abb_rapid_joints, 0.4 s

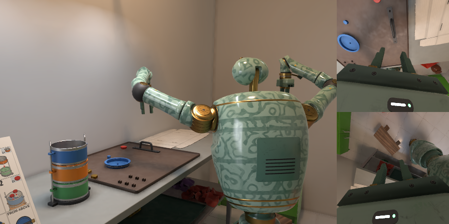R joints 150 59 -102 94 -129 153 64, 464 -355 308, -1 0 -100, -100 -1 1, 36. L joints 141 57 -113 72 -122 140 -13, 527 442 233, -11 -7 -99, 45 -89 2, 44. Torso joints 202. Base. Camera -1084 580 462, 98 -16 -14, -16 -99 1
T_ROB_R: MoveAbsJ [149.5,58.8,-102.0,94.3,-128.6,153.2,63.8], vmax, fine, tool0;
T_ROB_R: g_MoveTo 35.8;
T_ROB_L: MoveAbsJ [141.4,57.4,-113.2,72.0,-122.2,139.6,-13.0], vmax, fine, tool0;
T_ROB_L: g_MoveTo 43.9;
Set_torso [202.0];
Set_base [0.0,0.0,0.0];

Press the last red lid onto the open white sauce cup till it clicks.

T_ROB_L: MoveAbsJ [132.7,62.2,-105.4,72.0,-123.6,131.7,16.6], vmax, fine, tool0;
Set_base [-0.1,0.0,0.0];
